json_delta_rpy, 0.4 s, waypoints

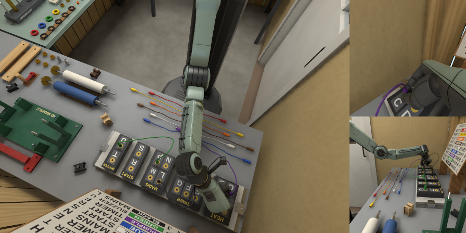R 664 444 84, -41 43 -80, 75 67 -3, 0, tips 20 44 148, 23 70 151, 8 54 76, -14 51 68. Base. Camera 789 249 852, -36 -19 -91, -50 86 2

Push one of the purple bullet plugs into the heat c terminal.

{"arm": {"position": {"x": -1.5, "y": -0.2, "z": -11.5}, "rotation": {"roll": -0.3, "pitch": 0.2, "yaw": 0.0}, "thumb": {"thumb_x": 3.1, "thumb_y": 31.6, "thumb_z": -13.9}, "index": {"index_x": 4.7, "index_y": -32.3, "index_z": -15.1}, "middle": {"middle_x": -0.8, "middle_y": 0.0, "middle_z": 0.4}, "ring": {"ring_x": 0.0, "ring_y": 0.0, "ring_z": 0.5}}}
